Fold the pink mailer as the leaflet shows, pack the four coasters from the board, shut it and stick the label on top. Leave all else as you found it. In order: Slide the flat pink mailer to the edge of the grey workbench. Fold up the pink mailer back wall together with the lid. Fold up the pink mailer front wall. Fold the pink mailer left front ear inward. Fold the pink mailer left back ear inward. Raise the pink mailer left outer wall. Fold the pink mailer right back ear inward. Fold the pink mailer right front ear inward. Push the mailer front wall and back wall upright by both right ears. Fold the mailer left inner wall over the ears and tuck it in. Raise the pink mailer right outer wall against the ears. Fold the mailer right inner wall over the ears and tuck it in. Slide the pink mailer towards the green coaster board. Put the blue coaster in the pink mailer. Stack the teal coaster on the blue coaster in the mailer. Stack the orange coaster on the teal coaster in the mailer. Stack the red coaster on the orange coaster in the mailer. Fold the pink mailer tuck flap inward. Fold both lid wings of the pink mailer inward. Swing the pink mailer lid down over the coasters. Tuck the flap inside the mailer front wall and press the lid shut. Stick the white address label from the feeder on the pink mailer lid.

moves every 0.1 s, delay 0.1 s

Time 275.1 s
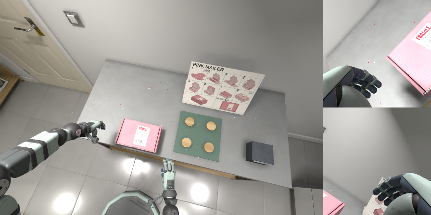C567 R503712264479565573521430569052t512507604i518571605m503571605r489572602e553668175 L421704304504596473478474406051t513493605i518429605m504428606r490428602e401599247

hold
hold
hold
hold
hold
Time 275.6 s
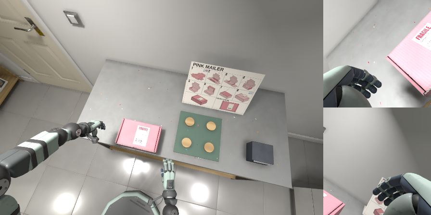C567 R503713264479565573521430569052t512507604i518571605m503571605r489572602e553668175 L421704304505596473478474406051t513493605i518429605m504428606r490428602e401599247

hold
hold
hold
hold
hold
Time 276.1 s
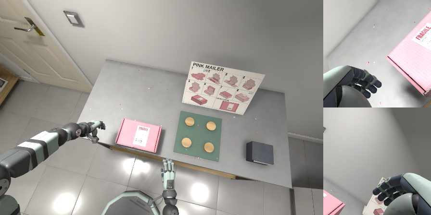C567 R503713264479565573521430569052t512507604i518571605m503571605r489572602e553668175 L421704304505596473478474406051t513493605i518429605m504428606r490428602e401599247

done
